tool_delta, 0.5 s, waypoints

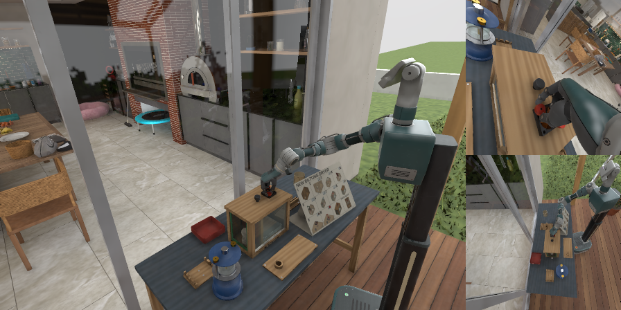R 147 776 1164, 1 100 0, -100 1 3, 3, tips 4 33 125, 27 57 126, 7 45 70, -10 42 62, -21 41 56. Base. Camera 1803, -2 43 90, 100 5 0

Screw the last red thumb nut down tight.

R500500500500500500497t514505498i490494497m500500500l500500500 B500500500
